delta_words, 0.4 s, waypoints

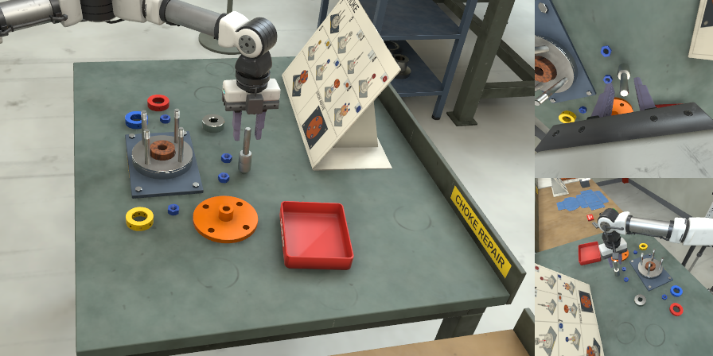R 34 789 1131, 0 100 0, 97 0 23, 36. Base. Camera 896, 6 62 78, 100 -10 0

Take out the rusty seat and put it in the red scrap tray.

R left 40 up 60 tipaway 0 open 31 B500500500
